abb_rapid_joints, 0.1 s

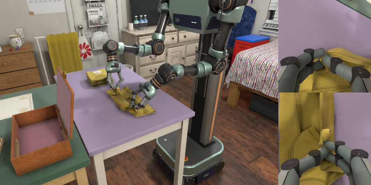R joints 20 -9 85 18 -97 7, 545 -74 72, 11 45 -89, 99 -4 10, 0, tips 0 -2 141, 12 7 145, -12 7 145. L joints -5 -9 105 14 -58 91, 543 121 56, 66 -31 -68, -1 -91 41, 0, tips 0 5 141, 12 -7 145, -12 -7 144. Torso joints 745. Base. Camera 914 889 563, -42 -78 -46, -87 49 -3
T_ROB_R: MoveAbsJ [19.9,-8.9,85.3,18.2,-97.1,6.8], vmax, fine, tool0;
T_ROB_R: g_MoveTo 0.0;
T_ROB_R: Set_thumb [0.0,-1.7,140.8];
T_ROB_R: Set_index [11.5,6.9,145.1];
T_ROB_R: Set_middle [-11.5,7.0,145.3];
T_ROB_L: MoveAbsJ [-5.4,-9.4,104.6,14.0,-57.5,91.1], vmax, fine, tool0;
T_ROB_L: g_MoveTo 0.0;
T_ROB_L: Set_thumb [0.0,4.7,141.3];
T_ROB_L: Set_index [11.5,-7.1,144.8];
T_ROB_L: Set_middle [-11.5,-7.2,144.3];
Set_torso [744.6];
Set_base [0.0,0.0,0.0];

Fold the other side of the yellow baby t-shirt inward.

T_ROB_R: MoveAbsJ [19.0,-7.9,84.9,21.0,-96.0,6.4], vmax, fine, tool0;
T_ROB_R: Set_thumb [0.0,14.1,131.2];
T_ROB_R: Set_index [11.5,-10.8,136.1];
T_ROB_R: Set_middle [-11.5,-10.3,136.1];
T_ROB_L: MoveAbsJ [-6.1,-8.9,104.5,14.7,-56.9,90.7], vmax, fine, tool0;
T_ROB_L: Set_thumb [0.0,-12.3,131.2];
T_ROB_L: Set_index [11.5,9.0,136.6];
T_ROB_L: Set_middle [-11.5,6.9,137.1];
Set_base [0.0,-0.1,0.0];
